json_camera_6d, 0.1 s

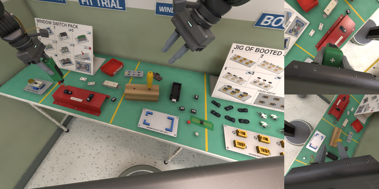R 86 -129 395, -45 44 78, -43 -87 24, 35. L -410 -119 564, 22 55 81, 21 78 -59, 42. Base. Head -6 53. Camera 606, 0 -60 -80
{"right": {"position": [0.086, -0.129, 0.395], "rotation": [-0.784, 0.223, -0.580, -0.427, -0.872, 0.242], "gripper": 0.035}, "left": {"position": [-0.410, -0.119, 0.564], "rotation": [0.953, -0.296, -0.060, 0.206, 0.783, -0.588], "gripper": 0.042}, "base": [0.000, 0.000, 0.000], "head": [-0.112, 0.925]}

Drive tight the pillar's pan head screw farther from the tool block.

{"right": {"position": [0.087, -0.128, 0.394], "rotation": [-0.783, 0.223, -0.580, -0.426, -0.872, 0.241], "gripper": 0.035}, "left": {"position": [-0.409, -0.124, 0.557], "rotation": [0.953, -0.298, -0.058, 0.209, 0.783, -0.585], "gripper": 0.030}, "base": [0.000, 0.000, 0.000], "head": [-0.112, 0.925]}
